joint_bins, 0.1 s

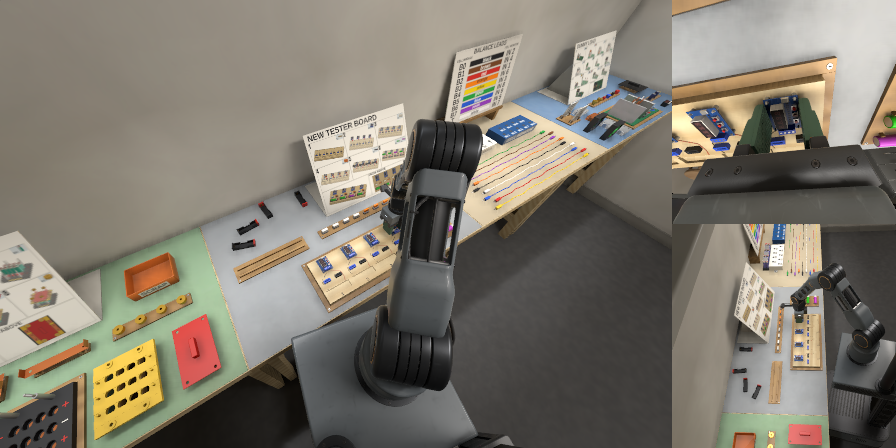R joints 29 42 107 1 31 -42, 445 -216 40, 0 0 -100, 21 -98 0, 36. Torso joints 526. Base. Head -19 53. Camera 10 143 746, 57 -20 -80, -32 -95 0

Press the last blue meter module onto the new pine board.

128 128 128 128 128 128 127 128 128 128 128 128 128
